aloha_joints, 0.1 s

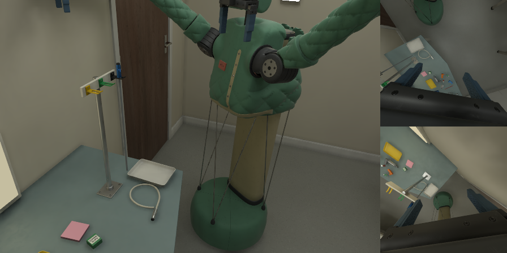R joints 137 29 -120 74 -52 98 -143, 840 -208 743, 0 0 -100, 0 -100 0, 110. L joints 9 136 16 115 142 -90 28, 508 392 740, 0 0 -100, 2 100 0, 99. Torso joints 688. Camera 1103 1029 920, -50 -70 -50, -83 56 4
[0.149, 2.370, 0.286, 2.007, 2.473, -1.566, 0.482, 0.90, 2.383, 0.510, -2.091, 1.292, -0.900, 1.709, -2.499, 1.00, 0.688]

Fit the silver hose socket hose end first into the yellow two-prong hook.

[0.151, 2.261, 0.304, 2.070, 2.385, -1.536, 0.454, 0.54, 2.382, 0.511, -2.091, 1.293, -0.901, 1.708, -2.498, 1.00, 0.688]
